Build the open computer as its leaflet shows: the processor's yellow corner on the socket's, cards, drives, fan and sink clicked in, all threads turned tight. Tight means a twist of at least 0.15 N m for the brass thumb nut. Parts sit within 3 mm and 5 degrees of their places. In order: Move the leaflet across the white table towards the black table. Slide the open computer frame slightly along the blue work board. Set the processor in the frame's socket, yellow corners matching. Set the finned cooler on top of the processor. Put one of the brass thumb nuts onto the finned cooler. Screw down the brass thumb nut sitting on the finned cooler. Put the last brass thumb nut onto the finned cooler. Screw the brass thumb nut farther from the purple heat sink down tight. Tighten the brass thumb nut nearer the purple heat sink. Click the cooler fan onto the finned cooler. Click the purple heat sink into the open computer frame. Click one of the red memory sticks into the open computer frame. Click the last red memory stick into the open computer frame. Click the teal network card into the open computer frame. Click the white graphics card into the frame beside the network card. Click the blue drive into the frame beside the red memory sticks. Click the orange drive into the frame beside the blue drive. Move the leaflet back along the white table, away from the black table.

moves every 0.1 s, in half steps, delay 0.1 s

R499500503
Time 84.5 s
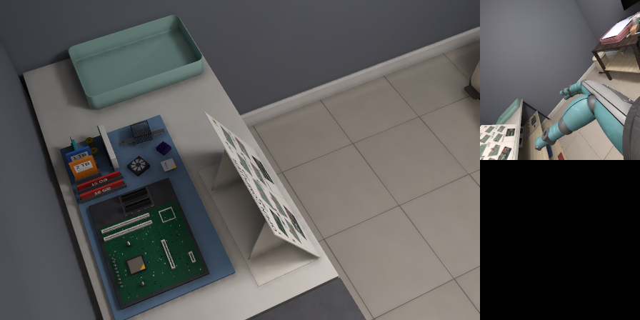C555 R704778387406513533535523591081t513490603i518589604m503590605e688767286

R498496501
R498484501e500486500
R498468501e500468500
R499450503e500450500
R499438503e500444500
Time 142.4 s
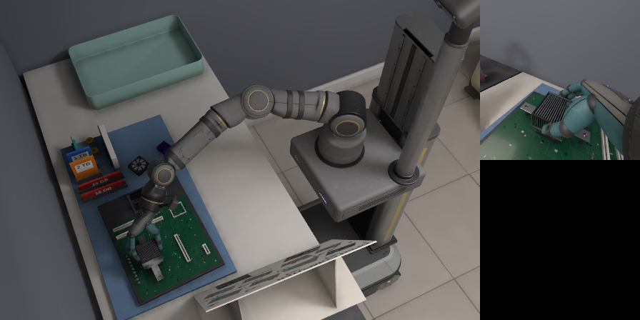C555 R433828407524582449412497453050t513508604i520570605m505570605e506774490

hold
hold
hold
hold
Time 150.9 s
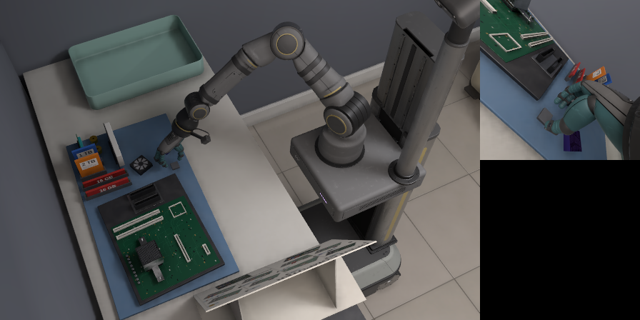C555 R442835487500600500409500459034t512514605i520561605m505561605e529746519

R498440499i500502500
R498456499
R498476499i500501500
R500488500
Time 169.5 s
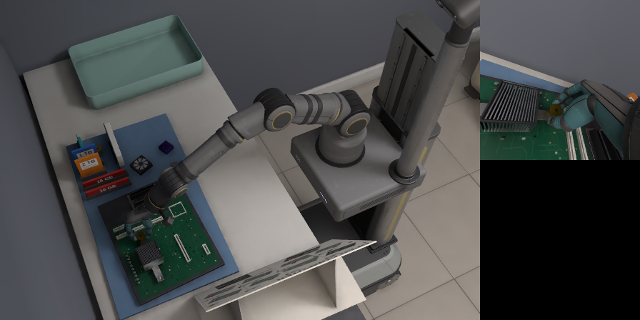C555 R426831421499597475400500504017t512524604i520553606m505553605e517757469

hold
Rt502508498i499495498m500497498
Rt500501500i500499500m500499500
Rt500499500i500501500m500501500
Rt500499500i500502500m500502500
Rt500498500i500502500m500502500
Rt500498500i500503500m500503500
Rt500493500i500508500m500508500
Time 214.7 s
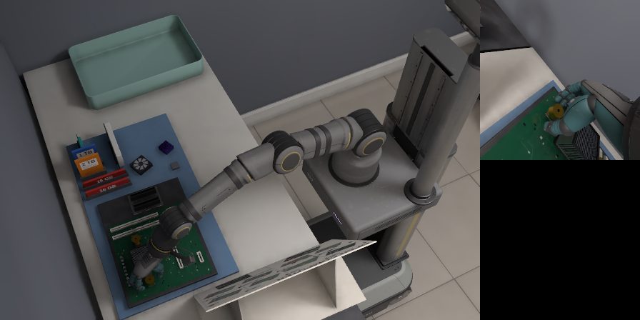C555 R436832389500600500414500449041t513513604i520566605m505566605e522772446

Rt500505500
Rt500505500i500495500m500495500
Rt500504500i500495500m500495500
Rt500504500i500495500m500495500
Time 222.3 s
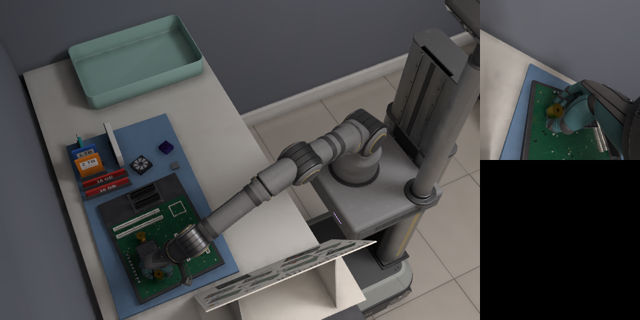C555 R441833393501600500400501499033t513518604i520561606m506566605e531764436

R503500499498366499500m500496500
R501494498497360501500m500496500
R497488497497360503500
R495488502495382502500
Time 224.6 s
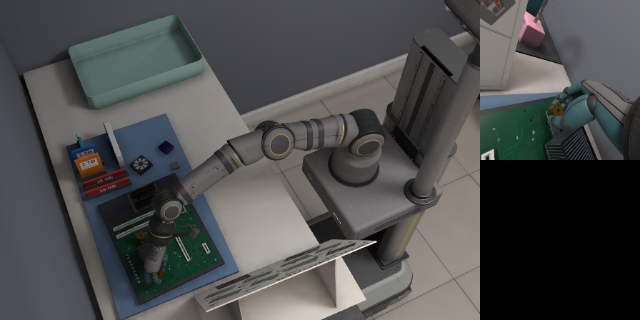C555 R441832393500600501449501414017t512524604i521553605m505554605e518772457

R502498501500548500500t504522492i497487496m499490496
R502498501500550500500t505520493i498488496m499490496e518458485
R499498502500550500500t507521492i498488496
R499498504500550500500t508524491i498487495m500488495
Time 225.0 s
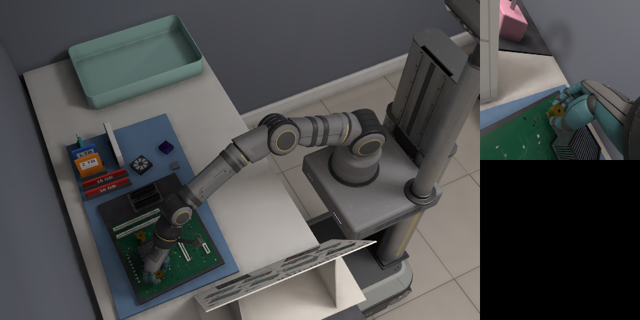C555 R442832392501600500428501430016t509525604i521552605m505555605e520765455

R499498504500548500500
R499498504500536500500t507523491
Rm499487495
hold
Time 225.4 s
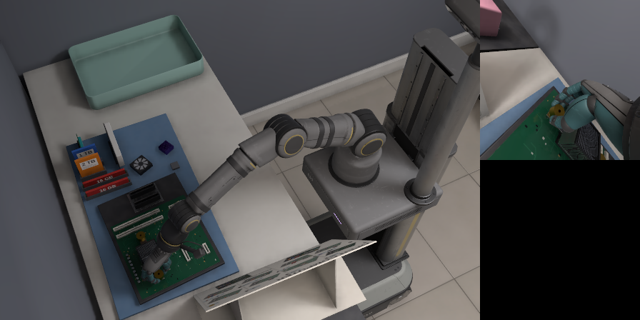C555 R442832392501600500416501446015t510526604i521551605m506555605e523762451

hold
Rt509523491m498486494
hold
hold
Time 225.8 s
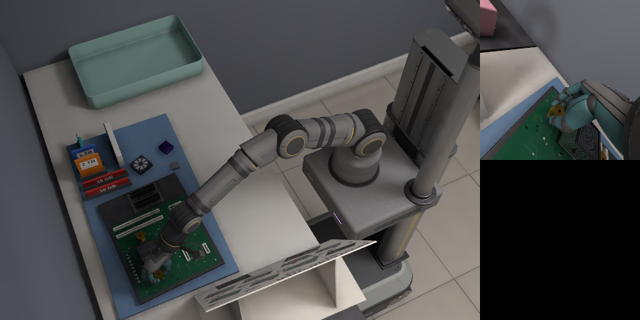C555 R442832392501600500415500448015t510526604i521551605m506555605e524761450

R498498506500512500500
R498498506500524500500
R498498506500538500500
R498498506502544501500t509523491
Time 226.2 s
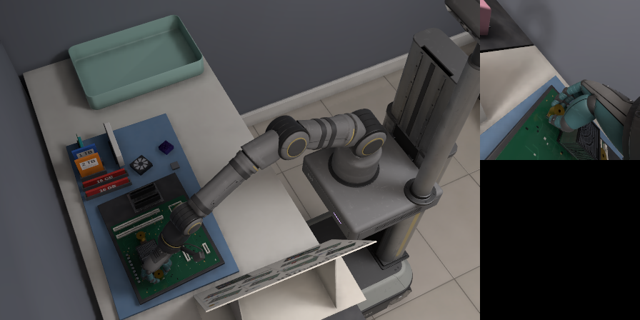C555 R442832392501600500410500456015t511526604i521551605m506555605e525760448

R498498506502534501500
hold
R498498506500508500500
hold
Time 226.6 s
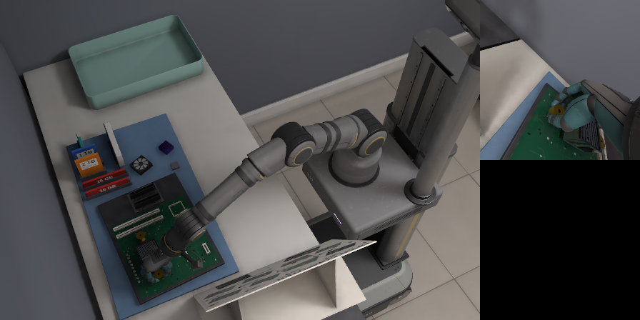C555 R441832392500600500405500470015t513526604i521551605m506555605e528760444

hold
Rt506518494i497491497m499489496
Rt502506498i499497499m500496499
Rt500499500i500501500m500501500
Rt500499500m500501500
Rt500499500i500502500m500502500
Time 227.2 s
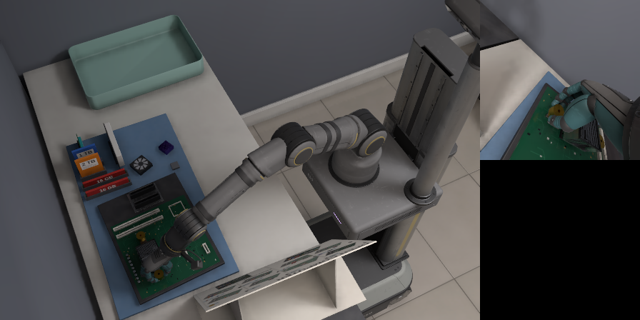C555 R441832392500600500405500470018t512524604i522552605m506557605e528760444

Rt500498500i500502500m500502500
Rt500495500i500507500m500505500
Rt500493500i500509500
Rt500495500i499507500
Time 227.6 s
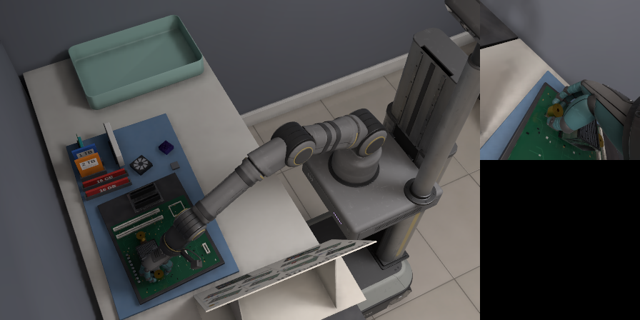C555 R441832393500600500404500470028t512519604i522559605m506561605e528760444

hold
Ri499500500m499500500
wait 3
R501494503
R501474503
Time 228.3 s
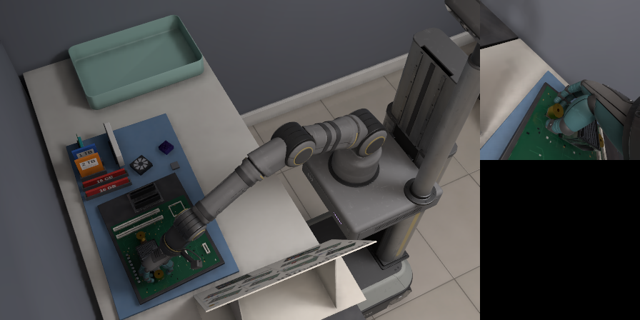C555 R441832392500600500404500470033t512517604i521562605m505562606e528760444

R498450506500498500500
R489426524500488500500
R475414548500476500500
R459428585500458500500
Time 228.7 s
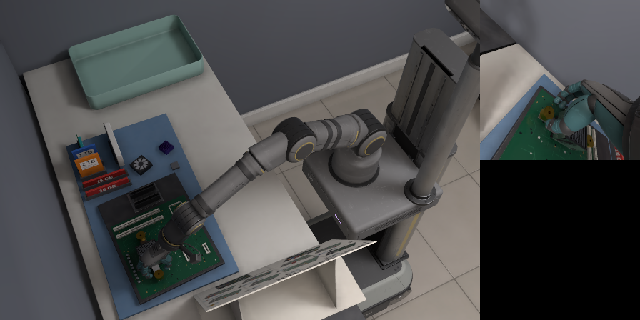C555 R440823395500600500406500466033t512517604i521562605m505562606e528756448

R446450610500444500500
R441482623500438500500
R443506617500440500500
R455530596497452501500
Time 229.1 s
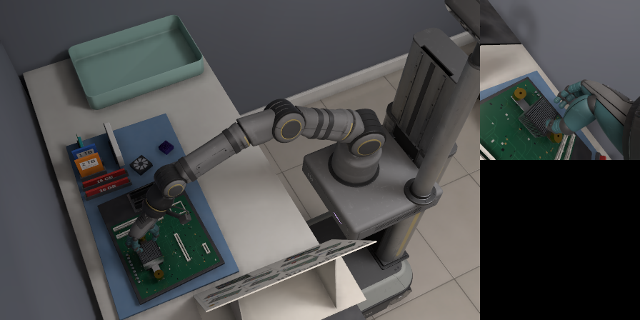C555 R431818413501600501421501439033t512517604i521562605m505562606e521760463

R468546569497466501500
R481548540
R491538518500490500500
R498522506
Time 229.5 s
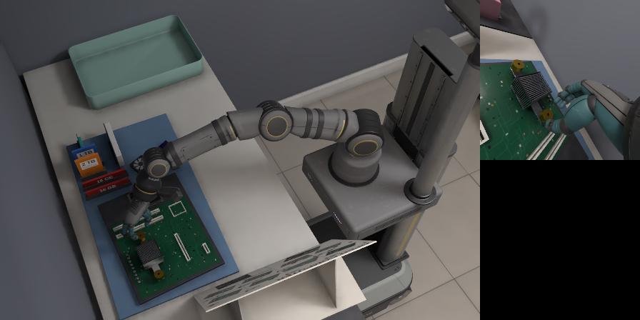C555 R427824421500600500431500428033t512517604i521562605m505562606e517768468

hold
R500502500
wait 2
R500500500
hold
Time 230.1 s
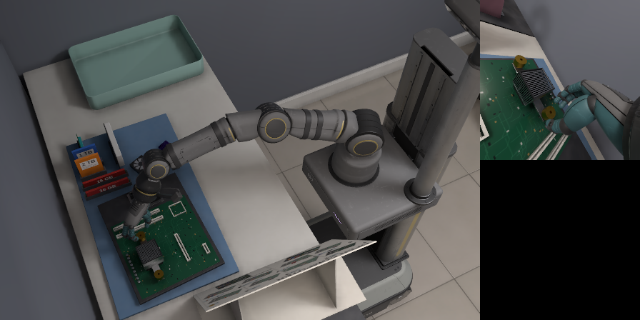C555 R427826422500600500432500427033t512517604i521562605m505562606e516770468

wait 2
R498514499
R495530496
R495538496
R497534497
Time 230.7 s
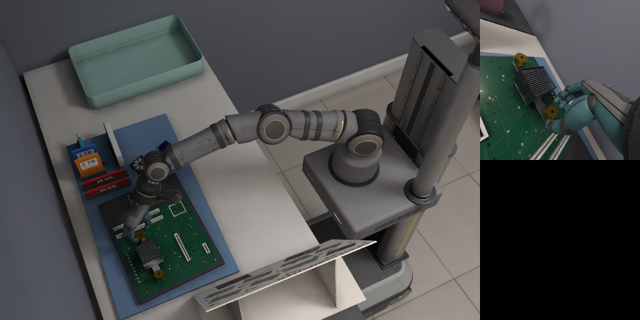C555 R427829421500600500432500427033t512517604i521562605m505562606e516771468

R500520500
R499510502
hold
hold
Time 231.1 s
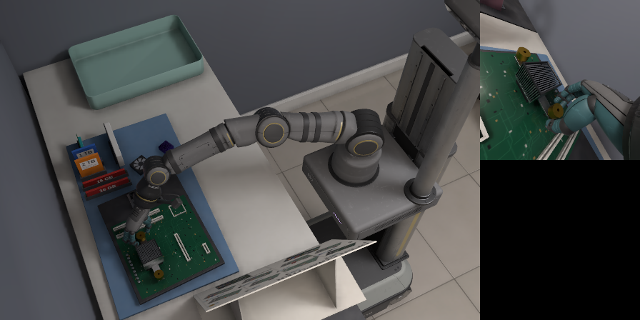C555 R426832421500600500432500427033t512517604i521562605m505562606e515773468

hold
Rt500502500i499497500m500497499
Rt500504500i499495500m500494499
Rm500495500
Rt500504500i500495500m500496500
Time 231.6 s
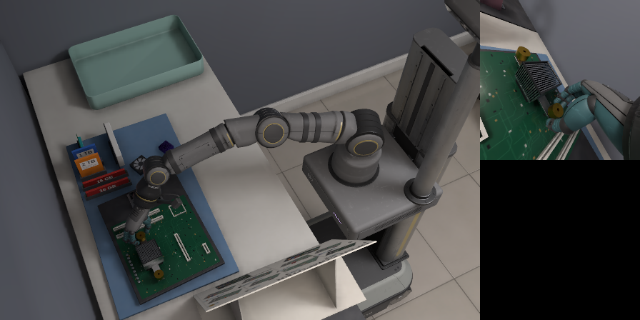C555 R426832421500600500432500427027t512519604i520558605m505558605e515774468

Ri500495500m500496500
Rt500503500i500495500m500495500
Rt500503500i500501500
Rt500504500m500501500
Ri500495499m500498499
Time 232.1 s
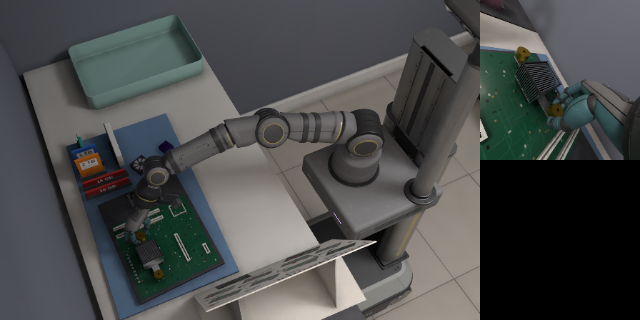C555 R426832421500600500432500427020t512523604i520556606m505554605e515774467

Rt501512497i499490498m500493497
Rt502517494i499488497m500489496
Rt502517494
R502498501500502500500t502519493i498488496m500490496
R503498499500516500500t502521493i497486496m499489496
R503498499502530501500t503523491i497485495m499488495
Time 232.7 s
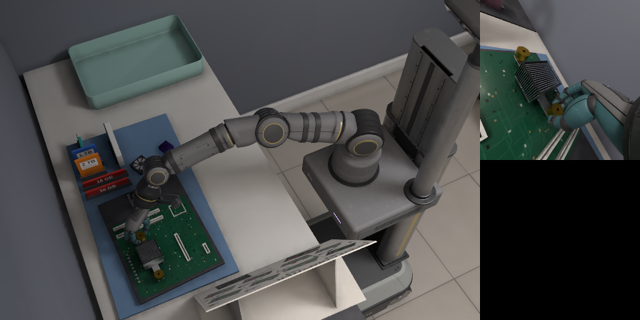C555 R426832421500600500430500428016t512525604i520554606m506552605e515773468

R503500499502542501500t503525490
R502500501500548500500
R502500501500550500500t506525490m499487494
R501500503500552500500
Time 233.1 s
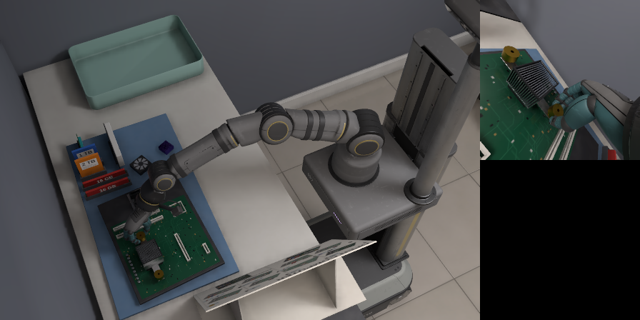C555 R426832421500600500415500447015t509525604i520553605m505552605e518766465

R501500503500552500500
R499500502500548500500
R499500502500536500500
hold
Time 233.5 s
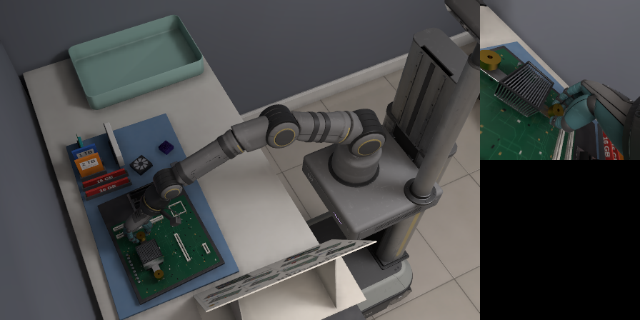C555 R426832421500600500404500471015t509525604i520553605m504552605e521762458

Rt509525490
hold
hold
R500500500500512500500
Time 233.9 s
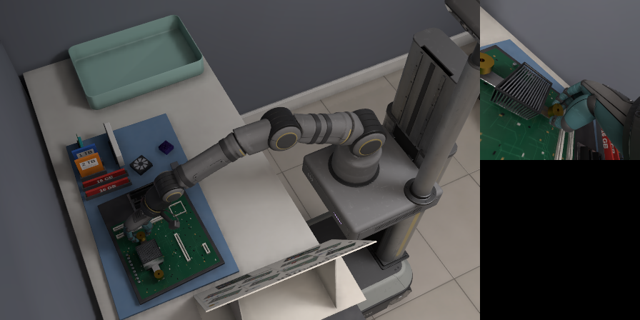C555 R426832421500600500403500474015t510525604i520553606m504552605e521762457

R500500500500524500500
R500500500500538500500
R499500502500542500500t510525489i497486494
R499500502500534500500
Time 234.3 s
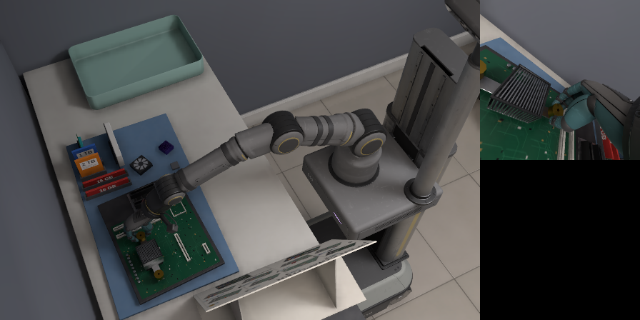C555 R426832421500600500401500487015t510525604i520553605m504552605e522762454

hold
hold
R500498500
hold
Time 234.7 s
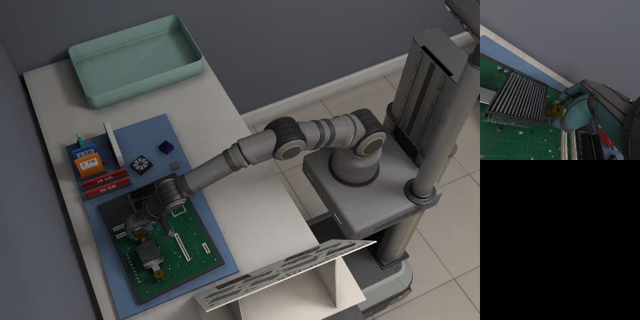C555 R426832421500600500400500498015t511524604i519553605m504551605e523763450

hold
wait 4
R501496498500512500500
R501498498500524500500
R501498498500538500500
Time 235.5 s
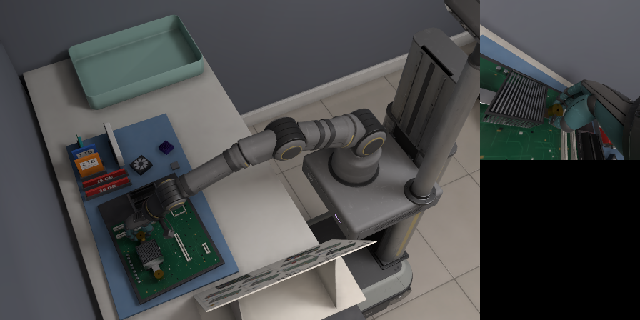C555 R426832421500600500400500503015t511524604i519553605m504551605e523763449

R500498500500542500500
R500498500500534500500
hold
hold
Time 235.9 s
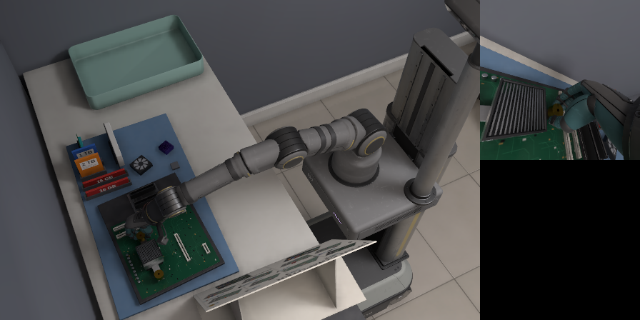C555 R426832421500600500402500520015t511524604i519553605m504551605e524766445

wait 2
Rt507520493i499489496m501492496
Rt502507499i500496499m500497499
Rt500499500i500501500m499500500
Rt500499500i499501500m499501500
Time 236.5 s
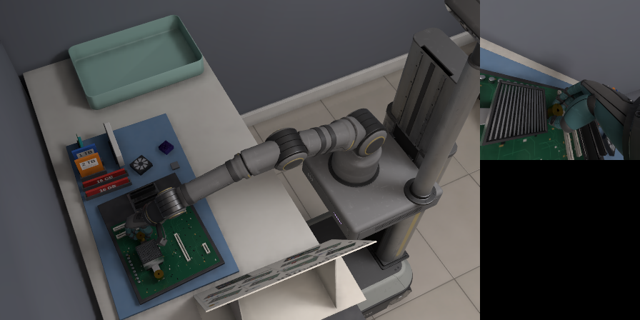C555 R426832421500600500402500522017t510523604i520554605m504552605e524767445

Rt501499500i499502500m500502500
R502498501t501498500i499502500m500502500
Rt501495500i500506500m500507500
Rt502495500m501508500
Rt501497500i501504500m501506500
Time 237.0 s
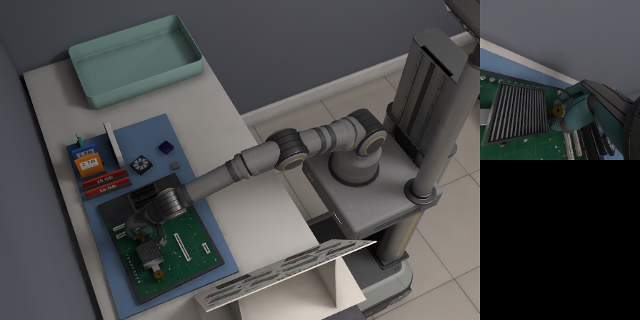C555 R426832421500600500403500522026t511519604i519558605m503557605e524767445

Rt501499500m501502500
Rm501500500
Rm501500500
hold
R500500500500498500500
R500500500500494500500
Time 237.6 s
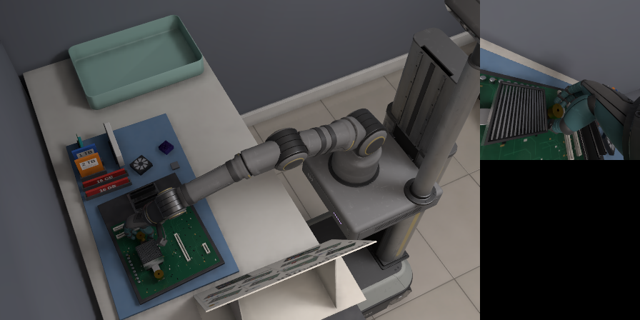C555 R426832421500600500402500522031t512517604i520561605m505561605e524767445

R500500500500478500500
R499500502500456500500
R501502503501420498500
R501502503501388498500
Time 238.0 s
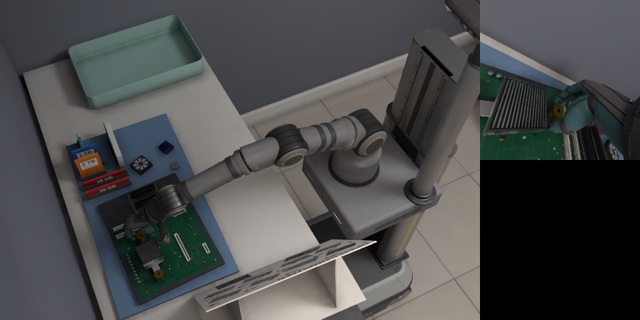C555 R427833421501600500400501502031t512517604i520561605m505561605e523764449

R500498500500364500500
R496492499497362501500
R495488502494398504500
R495490507495442502500
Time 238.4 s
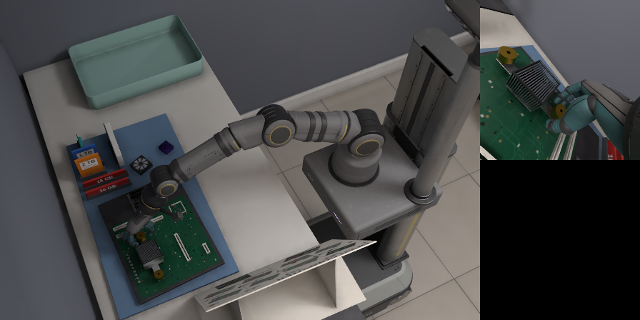C555 R427833420501600502423502436031t512517604i520561605m505561605e516769465

hold
hold
hold
hold
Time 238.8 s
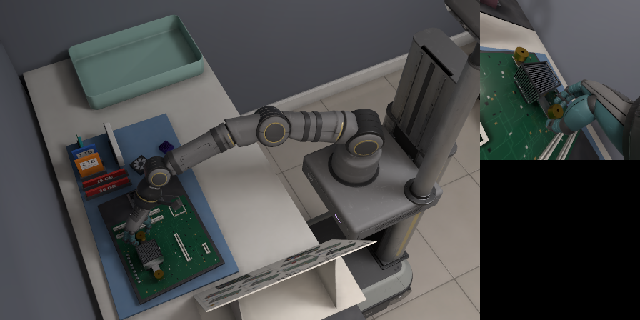C555 R426832421500600500430500429031t512517604i520561605m505561605e516772467

Rt501505500i500495500m500495500
hold
Ri500495500m500495500
Rt500503500i500495500m500495500
Rt500503500i500495500m500495500
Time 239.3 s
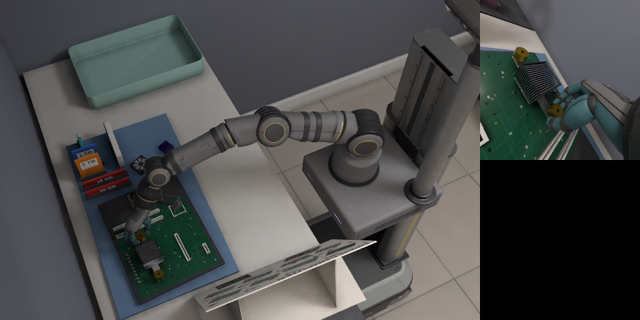C555 R426832421500600500429500429022t513521604i520556605m505556605e516772467

Ri500500499m500499500
Rt500504499i500496499m500497498
Rt501514496i499491497m500492496
Rt502523492i498486496m499488495
Rt503524490i498486495m499487494
Rt503524490i497486495
Rm500487495
R500498500500508500500t503524491
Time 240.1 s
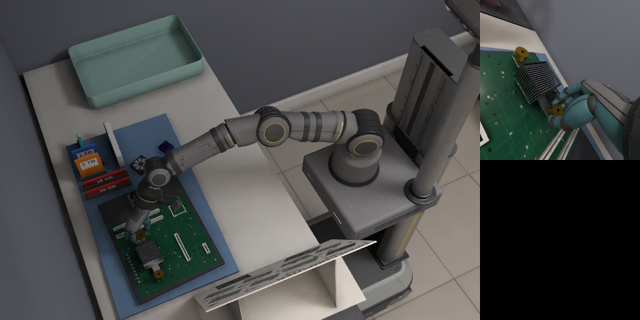C555 R426832421500600500429500429016t513525604i520553605m505553605e516772467

R500498500500524500500t503521492i498487496m500488495
R500500500500538500500t502518494i498489497m500491496
R502500501500546500500
R502500501500550500500t504519494m499490496
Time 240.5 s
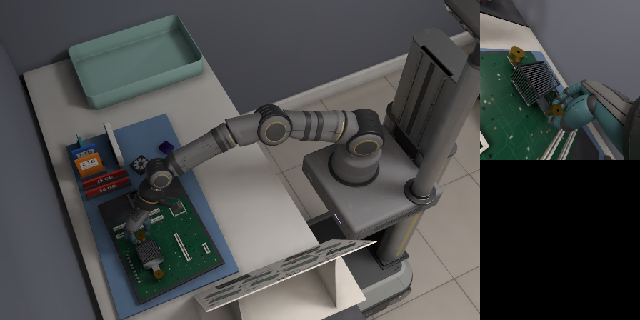C555 R426832421500600500421500439016t511524604i520553605m506553605e517767466

R501500503500550500500t505520493
R501500503500550500500t507522492i498488496m499488495
R499500502502550501500t509525490i498487495m499487494
R499498502502542501500m499486494
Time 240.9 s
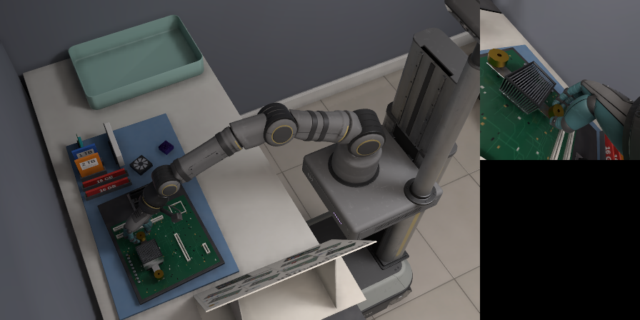C555 R426832421500600500407500462016t508525603i520552605m505553605e520763459

R499498502502528501500
R499498502500514500500t510524490
hold
hold
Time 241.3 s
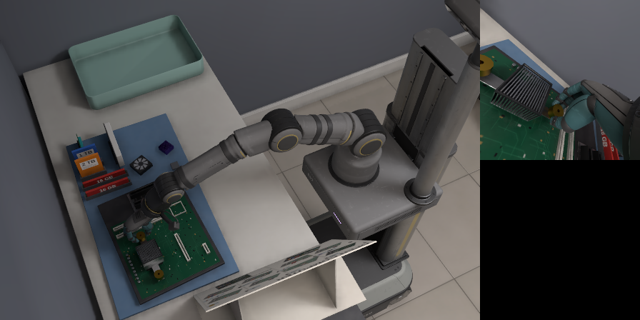C555 R426832421500600500403500477015t508525603i520552605m505553605e521762456

Rt511525490m500487494
hold
hold
hold
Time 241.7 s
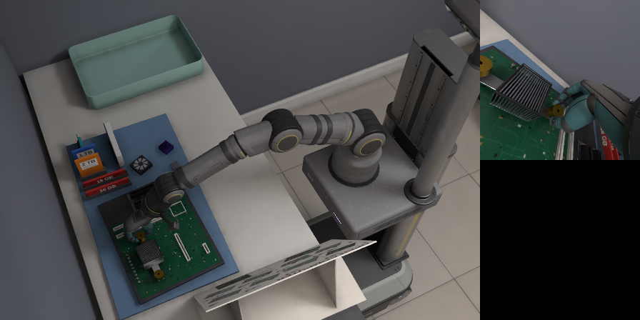C555 R426832421500600500403500477015t509525604i520552605m505553605e521762456

R501500503500512500500t512525490i497487495
R501500503500524500500
R502500501500538500500
R500500500500544500500
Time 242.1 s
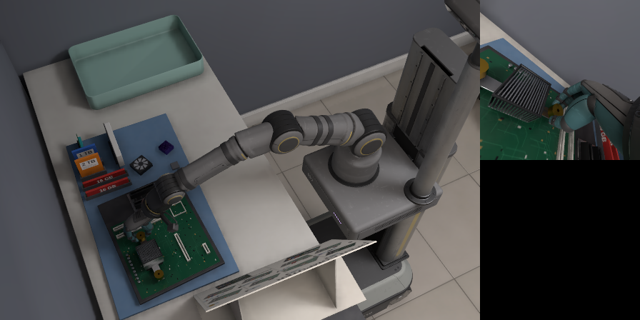C555 R426832421500600500401500487015t511525604i520553605m505553605e522762453

R500498500500534500500
hold
R500498500500508500500
hold
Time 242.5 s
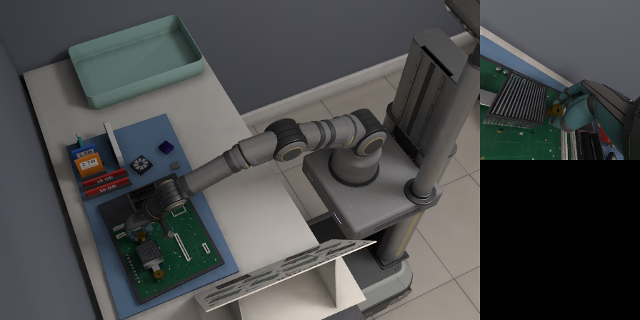C555 R426832421500600500400500501015t511525604i520553605m505553605e524763449

hold
Rt512525489
hold
hold
R500498500500512500500
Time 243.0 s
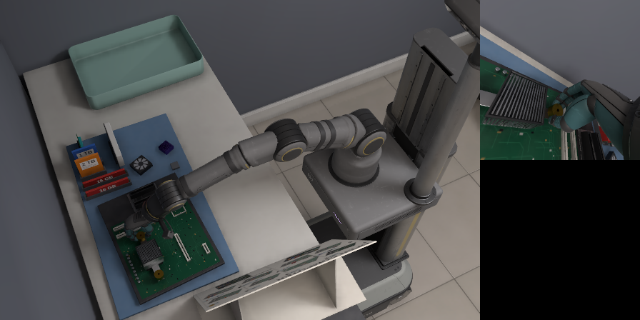C555 R426832421500600500400500501016t512524604i520553605m505552605e524763449

R500500500500526500500
R500500500500538500500
R500500500500544500500
R501498498500534500500
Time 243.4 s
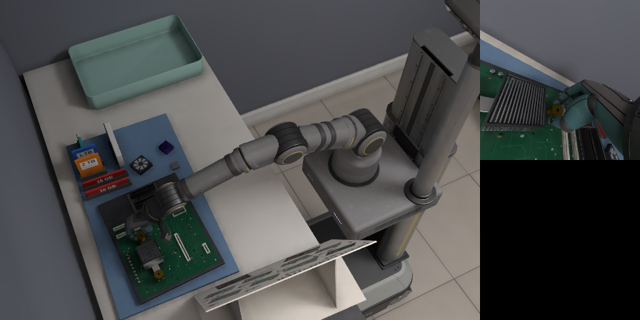C555 R426832421500600500401500514016t512524604i520553605m505552605e524766446

hold
hold
hold
R500500500
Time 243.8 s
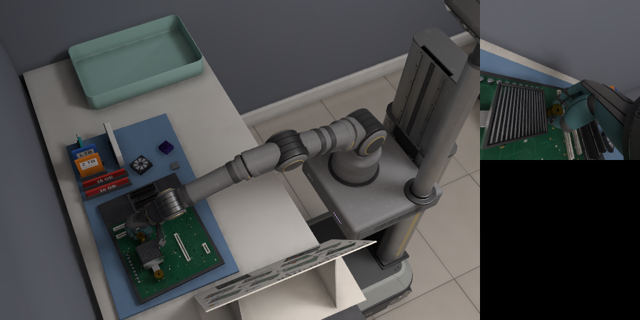C555 R426832421500600500403500525016t512524604i520553605m505552605e524768444

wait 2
Rt506513496i499492498m499494498
Rt499500500i500499500m500499500
Rt500499500i500501500m500501500
Rt501499500i499502500m500501500
Rt502499500i499502500m500502500
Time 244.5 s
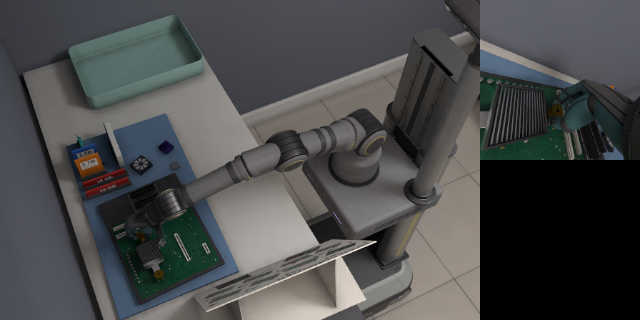C555 R426832421500600500403500525019t511523604i520554606m505553606e524768444

Rt501498500i500503500m500502500
Rt501494500i500506499m500507499
Rm500507499
Rt501497501i500503500m500505500
Rm500501500
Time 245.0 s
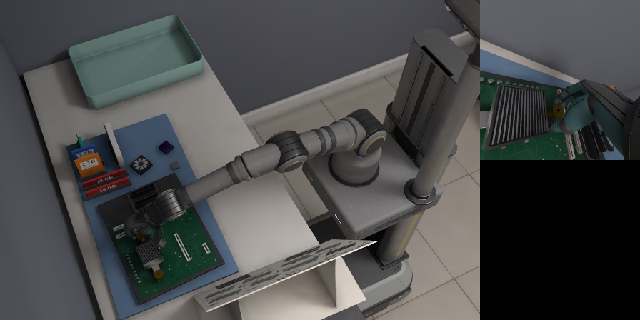C555 R426832421500600500403500526031t512517604i520561605m505561605e524768444

Rt500501500
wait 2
R500498500500498500500
R500498500500486500500
R500498500500468500500
R501500503500436500500
